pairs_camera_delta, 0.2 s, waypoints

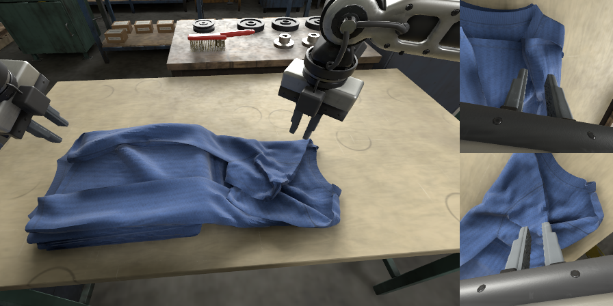R 140 -46 424, -1 58 82, 83 45 -31, 17. L -335 -45 419, -1 38 93, 8 -92 38, 25. Base. Head 0 49. Camera 1256, 0 -66 -75

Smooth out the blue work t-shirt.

R: position x=-8 y=-3 z=+10 rotation rx=+0.0 ry=-1.6 rz=-2.6 | L: position x=+2 y=-7 z=+7 rotation rx=-1.0 ry=+2.5 rz=+5.8 | base forward=+0 left=+0 turn_left=+0.0
